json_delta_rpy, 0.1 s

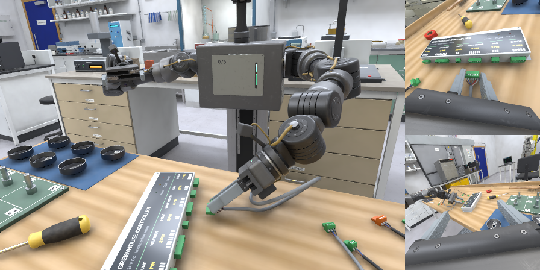R 493 -293 216, 82 57 -7, 57 -82 -2, 110. L 812 113 32, 41 -73 -55, -90 -21 -39, 32. Camera 1236 258 356, -87 -34 -37, -34 94 -6

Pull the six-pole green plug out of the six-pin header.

{"right": {"position": {"x": 0.4, "y": 0.2, "z": -0.2}}, "left": {"position": {"x": 0.0, "y": 0.1, "z": 0.0}, "grip": 0.15}}
